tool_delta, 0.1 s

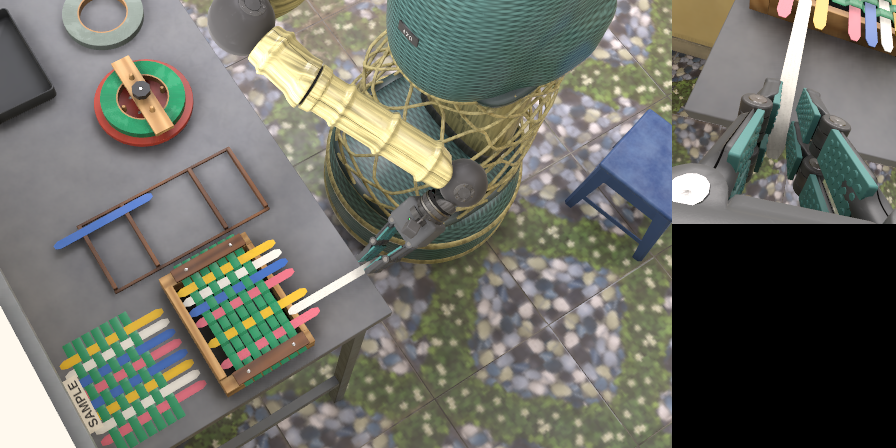R 181 1627 618, -64 65 -41, -54 0 84, 16. Base. Camera 1684, 6 92 39, 100 -7 0

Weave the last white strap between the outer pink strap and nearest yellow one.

R513500513500500500497 B500500500
